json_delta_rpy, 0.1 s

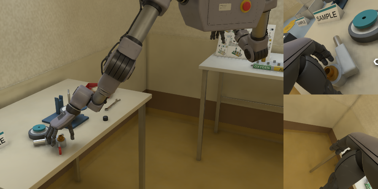R 522 -339 325, 0 0 -100, 100 0 0, 96, tips 15 -12 123, 26 105 124, 5 106 125, -16 106 122, -40 102 103. L 162 640 33, 0 0 -100, 7 -100 0, 74, tips 15 2 125, 24 -87 125, 5 -87 125, -14 -87 122, -37 -91 108. Base. Camera -1126 723 737, 88 -31 -37, -33 -94 0

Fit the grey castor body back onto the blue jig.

{"left": {"position": {"x": 0.0, "y": -0.4, "z": -2.1}, "grip": 0.68, "thumb": {"thumb_x": 0.1, "thumb_y": 1.3, "thumb_z": -0.2}}}
